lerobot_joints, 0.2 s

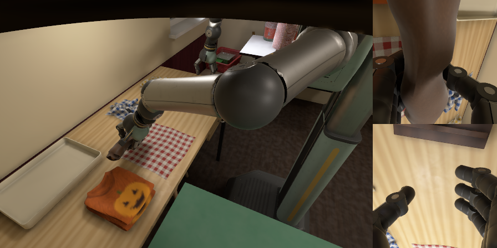R joints 107 31 -123 108 -61 -2 -13, 529 -163 922, 14 -1 -99, -99 3 -15, 48, tips 0 -34 145, 23 32 146, 0 32 147, -23 32 146. L joints 97 73 -121 104 -33 -19 -68, 607 432 909, 58 -1 -81, 81 0 58, 6, tips 0 13 144, 23 -10 146, 0 -11 146, -23 -10 146. Torso joints 766. Base. Camera 173 842 1446, 32 -70 -64, -91 -42 1
{"right_j1.pos": 107.0, "right_j2.pos": 30.7, "right_j3.pos": -123.0, "right_j4.pos": 108.3, "right_j5.pos": -61.2, "right_j6.pos": -1.9, "right_j7.pos": -13.1, "right_grip.pos": 38, "right_thumb_x.pos": 0.0, "right_thumb_y.pos": -33.9, "right_thumb_z.pos": 145.0, "right_index_x.pos": 23.0, "right_index_y.pos": 32.2, "right_index_z.pos": 146.3, "right_middle_x.pos": 0.0, "right_middle_y.pos": 32.2, "right_middle_z.pos": 146.5, "right_ring_x.pos": -23.0, "right_ring_y.pos": 32.3, "right_ring_z.pos": 146.5, "left_j1.pos": 97.4, "left_j2.pos": 73.4, "left_j3.pos": -121.0, "left_j4.pos": 103.8, "left_j5.pos": -33.3, "left_j6.pos": -18.9, "left_j7.pos": -68.1, "left_grip.pos": 5, "left_thumb_x.pos": 0.0, "left_thumb_y.pos": 12.6, "left_thumb_z.pos": 143.8, "left_index_x.pos": 23.0, "left_index_y.pos": -9.9, "left_index_z.pos": 146.1, "left_middle_x.pos": 0.0, "left_middle_y.pos": -10.9, "left_middle_z.pos": 146.0, "left_ring_x.pos": -23.0, "left_ring_y.pos": -9.5, "left_ring_z.pos": 145.9, "t1.pos": 765.8, "forward.pos": 0.0, "left.pos": 0.0, "turn_left.pos": 0.0}

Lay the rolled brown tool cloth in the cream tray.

{"right_j1.pos": 107.0, "right_j2.pos": 30.7, "right_j3.pos": -123.0, "right_j4.pos": 108.3, "right_j5.pos": -61.2, "right_j6.pos": -1.9, "right_j7.pos": -13.2, "right_grip.pos": 39, "right_thumb_x.pos": 0.0, "right_thumb_y.pos": -34.0, "right_thumb_z.pos": 145.0, "right_index_x.pos": 23.0, "right_index_y.pos": 32.0, "right_index_z.pos": 146.4, "right_middle_x.pos": 0.0, "right_middle_y.pos": 32.1, "right_middle_z.pos": 146.5, "right_ring_x.pos": -23.0, "right_ring_y.pos": 32.0, "right_ring_z.pos": 146.5, "left_j1.pos": 97.0, "left_j2.pos": 74.3, "left_j3.pos": -120.3, "left_j4.pos": 99.2, "left_j5.pos": -32.9, "left_j6.pos": -15.3, "left_j7.pos": -71.3, "left_grip.pos": 0, "left_thumb_x.pos": 0.0, "left_thumb_y.pos": 10.5, "left_thumb_z.pos": 142.9, "left_index_x.pos": 23.0, "left_index_y.pos": -9.5, "left_index_z.pos": 145.4, "left_middle_x.pos": 0.0, "left_middle_y.pos": -9.0, "left_middle_z.pos": 145.3, "left_ring_x.pos": -23.0, "left_ring_y.pos": -8.7, "left_ring_z.pos": 145.4, "t1.pos": 765.9, "forward.pos": 0.0, "left.pos": 0.0, "turn_left.pos": 0.0}
